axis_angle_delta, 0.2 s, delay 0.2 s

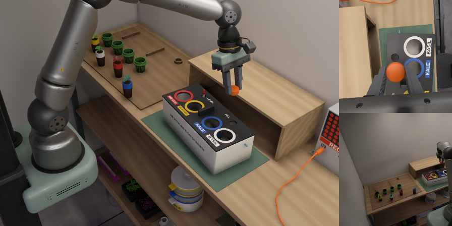R 528 -251 235, 0 -26 -97, -100 0 0, 32. Base. Camera -201 -912 921, 46 62 -63, 80 -59 0

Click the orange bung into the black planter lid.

position: 0.2 -1.4 -7.8; rotation: -0.68 -0.74 -0.02 0.2; gripper: 2.2
base: 0.0 0.0 0.0
